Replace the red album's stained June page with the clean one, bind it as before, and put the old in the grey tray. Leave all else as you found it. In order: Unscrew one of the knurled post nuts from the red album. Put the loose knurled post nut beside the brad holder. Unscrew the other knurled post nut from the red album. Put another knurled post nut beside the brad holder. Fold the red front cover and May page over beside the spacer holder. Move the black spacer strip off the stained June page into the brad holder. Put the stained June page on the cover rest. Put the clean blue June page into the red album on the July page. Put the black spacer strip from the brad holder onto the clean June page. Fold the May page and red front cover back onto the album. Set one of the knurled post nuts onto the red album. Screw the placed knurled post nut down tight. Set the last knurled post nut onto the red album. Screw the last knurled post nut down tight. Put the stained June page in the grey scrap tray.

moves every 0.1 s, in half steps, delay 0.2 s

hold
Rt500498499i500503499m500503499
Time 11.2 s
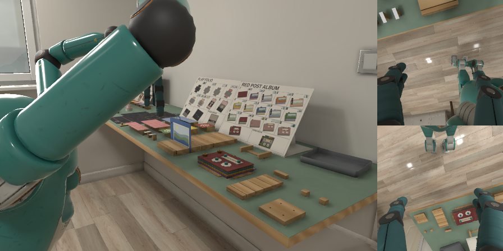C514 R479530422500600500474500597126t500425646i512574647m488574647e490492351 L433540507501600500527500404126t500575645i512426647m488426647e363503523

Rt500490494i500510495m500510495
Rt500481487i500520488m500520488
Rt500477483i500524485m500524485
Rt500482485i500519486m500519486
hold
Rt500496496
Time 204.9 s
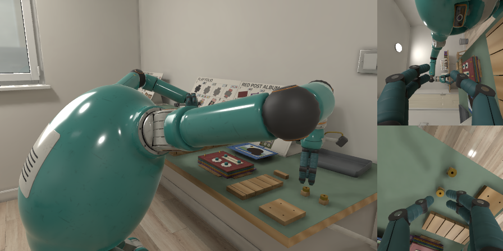C514 R583582427500600500454500411026t500478645i512521646m488521646e543523364 L504552541502496400509600497039t500529646i512472646m488472647e434525596

R502514501t500502500i500498500m500498500
R502526501t500505499i500496499m500496499
R500532503t500499500i500501500m500501500
R499528502t500499500
R500518500
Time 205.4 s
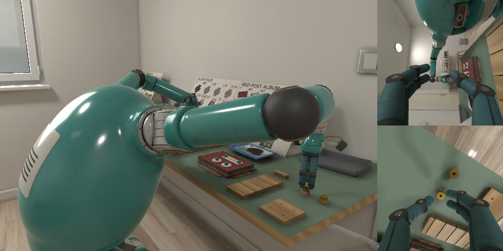C514 R584586428500600500454500411023t500479645i512519646m488520646e543523365 L504552541502496400509600497039t500529646i512472646m488472647e434525596

Rt500500501
R502502501
hold
R500500500
Rt500504500i500497501m500497501
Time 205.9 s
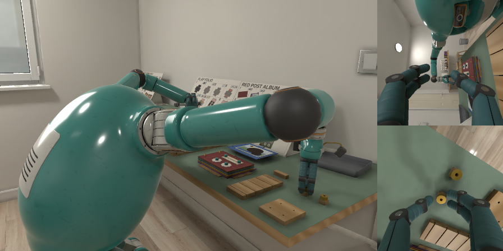C514 R584589428500600500454500411026t500478646i512521646m488521646e544524365 L504552541502496400509600497039t500529646i512472646m488472647e434525596

Rt500506500i500496501m500496501
Ri500495500m500496500
Rt500506500i500494500m500494500
Rt500505500i500494500m500494500
Rt500505500i500494500m500495500
Rt500501500i500494500m500494500
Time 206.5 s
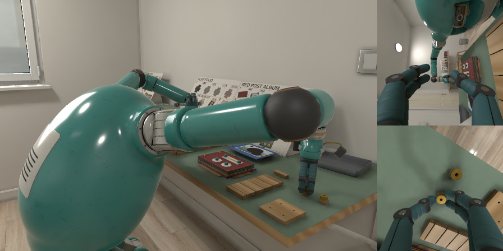C514 R584589428500600500454500411015t500484646i512516647m488517647e544524365 L504552541502496400509600497039t500529646i512472646m488472647e434525596

Rt500504498i500497498m500497498
Rt500509496i500494497m500494497
Rt500513494i500493496m500493496
hold
Ri500492496m500492497
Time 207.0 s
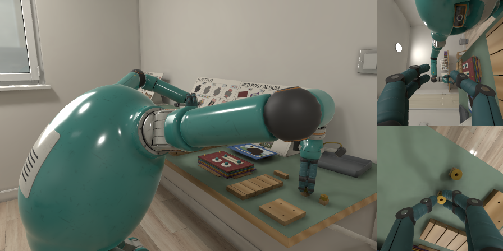C514 R584589428500600500454500411008t500487645i512512647m488513646e544524365 L504552541502496400509600497039t500529646i512472646m488472647e434525596

Rt500510496i500491497
hold
hold
R500494500
R500488500500496500500
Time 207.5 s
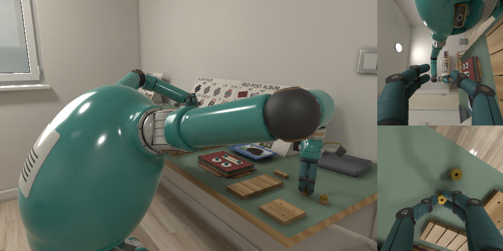C514 R584589428500600500454500411007t500488645i512512647m488513646e544524365 L504552541502496400509600497039t500529646i512472646m488472647e434525596

R500474500501482498500
R499460502501462498500
R488444513498434499500
R476436532498412499500
R457456560498402499500
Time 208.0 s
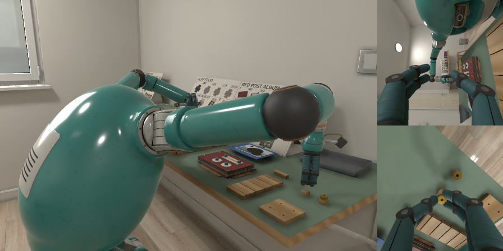C514 R583582428500600500474500403007t500488645i512512647m488513646e543523364 L504552541502496400509600497039t500529646i512472646m488472647e434525596

R439482584500398500500
R429496594500398500500e546500555
R427500595500400500500e549498565
R429502597500400500500e552500577
R429506594500400500500e551504589
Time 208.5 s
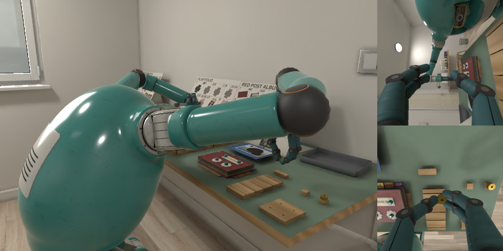C514 R569574448500600500563500422007t500488645i512512647m488513646e552524373 L504552541502497400509600497039t500529646i512472646m488472647e434525596

R430502595501400498500e547506596
R429502594501400498500e540502606
R429504594500400500500
R430504595500400500500
R430502595502400501500
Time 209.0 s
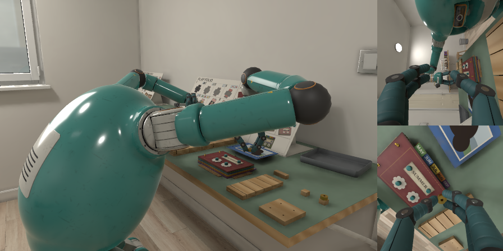C514 R550575475501600500600499507007t500488645i512512647m488513646e565524399 L504552541502497400509600497039t500529646i512472646m488472647e434525596

R431504591502400501500e504510621
R443516575501406498500e497512600
R458526556501420498500e496518572
R478528529502452501500
R496524509
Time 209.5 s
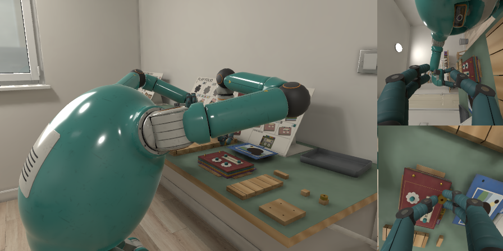C514 R532578498501600499555500584007t500488645i512512647m488513646e569527431 L504552541502496400509600497039t500529646i512472646m488472647e434525596

R500516500
R500508500
hold
hold
hold
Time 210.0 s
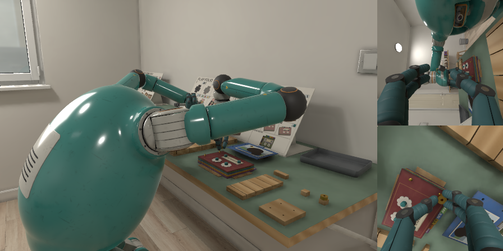C514 R531583501500600500543500590007t500488645i512512647m488513646e569531436 L504552541502497400509600497039t500529646i512472646m488472647e434525596

R499506494
R496514492
R498512496
R501506498
R500504500
hold
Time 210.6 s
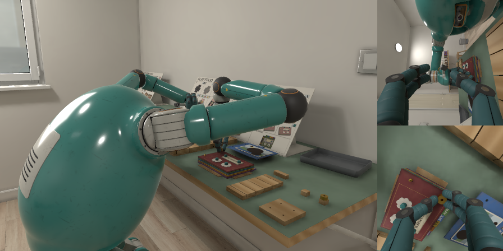C514 R530584500500600500543500590007t500488645i512512647m488513646e569532436 L504552541502496400509600497039t500529646i512472646m488472647e434525596

R498504499
hold
R500504497
R501506498
R500506500
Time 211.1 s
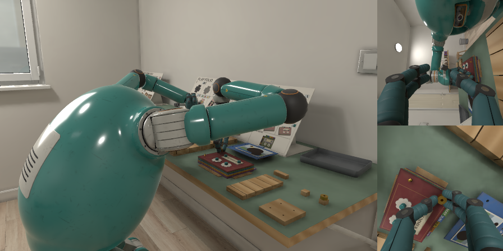C514 R530585500500600500543500590007t500488645i512512647m488513646e569532435 L504552541502496400509600497039t500529646i512472646m488472647e434525596

hold
hold
hold
Rt500507497i500493497m500494498
R500504500500498500500t500503499i500498499m500498499
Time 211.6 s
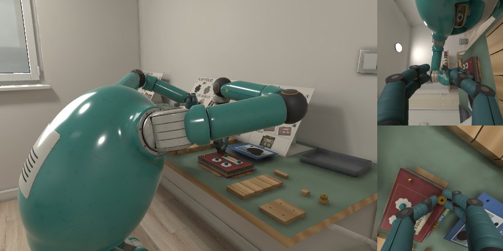C514 R530585500500600500543500590007t500488645i512512647m488513646e569532435 L504552541502496400509600497039t500529646i512472646m488472647e434525596

Rt500499500i500501500m500501500
R498502499500498500500t500498500i500502500m500502500
R498502499498498499500t500497500i500503500m500503500
R500502500498496499500t500496500i500504500m500504500
R502500501500494500500t500493500i500507500m500508500
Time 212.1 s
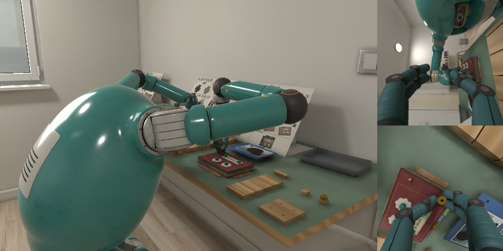C514 R530585499500600500542500591011t500486645i512514647m488515646e569532435 L504552541502496400509600497039t500529646i512472646m488472647e434525596

R500500500500486500500t500494500m500505500
R500500500500450500500m500502500
R500500500501412498500t500498500
R500500500501396498500e500510503
R500500500501400498500
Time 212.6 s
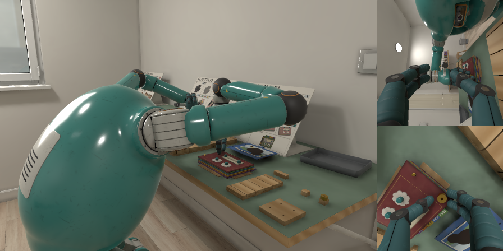C514 R530585500500600500515500599025t500479645i512521647m488521646e569533436 L504552541502496400509600497039t500529646i512472646m488472647e434525596

R500500500500436500500
hold
hold
hold
R500500503500502500500t500504500i500495500m500495500
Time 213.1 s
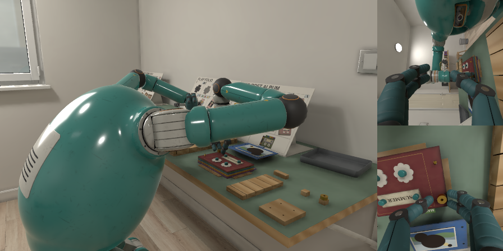C514 R530585499500600500458500591026t500478645i512521647m488521646e569536436 L504552541502496400509600497039t500529646i512472646m488472647e434525596

R499500504500504500500
R499500504500504500500t500504500i500495500m500495500
R500500503500504500500t500504500i500495500m500495500
R502500501500506500500t500504500i500495500m500495500
R500500500500506500500t500504500i500495500m500495500
R500500500500506500500t500499500i500495500m500495500
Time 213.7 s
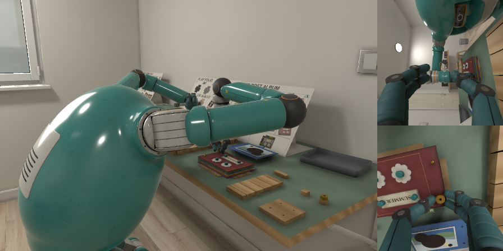C514 R530585500500600500461500592015t500483645i512516647m488515646e569536437 L504552541502496400509600497039t500529646i512472646m488472647e434525596

R500500500500514500500i500495500m500495500
R500500500500552500500t500502499i500499499m500499499e498488499
R500500500499590502500t500508497i500497498m500497498
R500500500499604502500t500512496i500495497m500494497
R500500500499608502500t500512496i500493497m500492497
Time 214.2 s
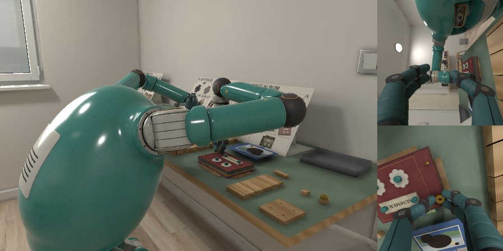C514 R530585500500600500481500598010t500483646i512510647m488511647e569535437 L504552541502496400509600497039t500529646i512472646m488472647e434525596

R500500500500610500500i500493497e496482495
R502500501500610500500m500492497
R502500501500608503500
R502500501500608503500
R500500500499608502500e497482498
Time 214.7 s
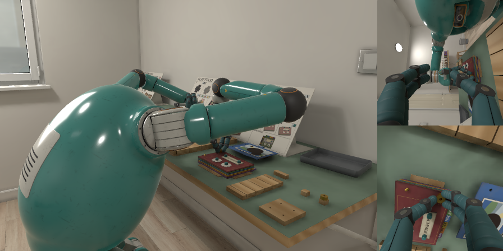C514 R530585500500600500573500568008t500486645i512510646m488511646e569531436 L504552541502496400509600497039t500529646i512472646m488472647e434525596

R500500500499610502500
R501498498499610502500
R501498498499608502500
R500500500499608502500e498484496
R500500500499608502500
